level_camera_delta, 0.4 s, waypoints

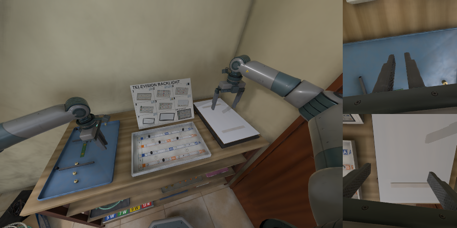R 328 437 571, 0 100 0, 99 0 14, 128. L -363 534 351, 0 100 0, 25 0 -97, 22. Base. Camera 611, 0 66 75, 100 0 0

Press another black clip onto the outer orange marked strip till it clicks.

R500500500 L347500441500500500500 B500500500
